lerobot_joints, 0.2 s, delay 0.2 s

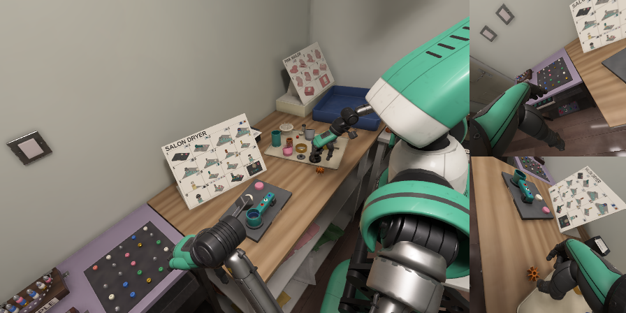R joints 92 107 -100 139 76 -39 3, 373 -296 80, 0 0 -100, 86 51 0, 28, tips 15 17 124, 15 77 125, 6 43 75, -10 40 66, -21 39 59. L joints 22 62 30 118 68 -101 12, 445 429 278, 0 0 -100, -100 0 0, 96, tips 15 12 123, 21 -106 124, 4 -106 125, -13 -107 122, -28 -104 102. Torso joints 184. Base. Camera 164 602 799, 49 -64 -59, -84 -52 -15
{"right_j1.pos": 92.5, "right_j2.pos": 107.2, "right_j3.pos": -99.6, "right_j4.pos": 138.5, "right_j5.pos": 76.0, "right_j6.pos": -39.0, "right_j7.pos": 3.0, "right_grip.pos": 30, "right_thumb_x.pos": 15.0, "right_thumb_y.pos": 16.6, "right_thumb_z.pos": 124.4, "right_index_x.pos": 15.0, "right_index_y.pos": 77.0, "right_index_z.pos": 125.2, "right_middle_x.pos": 6.5, "right_middle_y.pos": 43.2, "right_middle_z.pos": 74.6, "right_ring_x.pos": -9.6, "right_ring_y.pos": 39.8, "right_ring_z.pos": 66.2, "right_little_x.pos": -21.3, "right_little_y.pos": 39.2, "right_little_z.pos": 59.3, "left_j1.pos": 21.6, "left_j2.pos": 61.8, "left_j3.pos": 29.6, "left_j4.pos": 117.9, "left_j5.pos": 67.5, "left_j6.pos": -101.1, "left_j7.pos": 12.1, "left_grip.pos": 100, "left_thumb_x.pos": 15.0, "left_thumb_y.pos": 12.0, "left_thumb_z.pos": 123.1, "left_index_x.pos": 21.1, "left_index_y.pos": -105.7, "left_index_z.pos": 124.2, "left_middle_x.pos": 4.0, "left_middle_y.pos": -106.2, "left_middle_z.pos": 125.3, "left_ring_x.pos": -12.6, "left_ring_y.pos": -106.9, "left_ring_z.pos": 121.5, "left_little_x.pos": -28.1, "left_little_y.pos": -104.4, "left_little_z.pos": 102.2, "t1.pos": 184.3, "forward.pos": 0.0, "left.pos": 0.0, "turn_left.pos": 0.0}

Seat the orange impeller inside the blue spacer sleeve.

{"right_j1.pos": 92.0, "right_j2.pos": 105.5, "right_j3.pos": -105.1, "right_j4.pos": 137.9, "right_j5.pos": 65.1, "right_j6.pos": -35.6, "right_j7.pos": 12.9, "right_grip.pos": 29, "right_thumb_x.pos": 15.1, "right_thumb_y.pos": 17.2, "right_thumb_z.pos": 124.4, "right_index_x.pos": 15.0, "right_index_y.pos": 76.5, "right_index_z.pos": 125.2, "right_middle_x.pos": 6.4, "right_middle_y.pos": 43.5, "right_middle_z.pos": 74.2, "right_ring_x.pos": -9.7, "right_ring_y.pos": 39.8, "right_ring_z.pos": 66.3, "right_little_x.pos": -21.2, "right_little_y.pos": 39.2, "right_little_z.pos": 59.3, "left_j1.pos": 21.6, "left_j2.pos": 61.8, "left_j3.pos": 29.6, "left_j4.pos": 117.9, "left_j5.pos": 67.6, "left_j6.pos": -101.1, "left_j7.pos": 12.1, "left_grip.pos": 100, "left_thumb_x.pos": 15.0, "left_thumb_y.pos": 12.0, "left_thumb_z.pos": 123.1, "left_index_x.pos": 21.1, "left_index_y.pos": -105.7, "left_index_z.pos": 124.2, "left_middle_x.pos": 4.0, "left_middle_y.pos": -106.2, "left_middle_z.pos": 125.3, "left_ring_x.pos": -12.6, "left_ring_y.pos": -106.9, "left_ring_z.pos": 121.5, "left_little_x.pos": -28.2, "left_little_y.pos": -104.4, "left_little_z.pos": 102.2, "t1.pos": 184.2, "forward.pos": 0.0, "left.pos": 0.1, "turn_left.pos": 0.0}
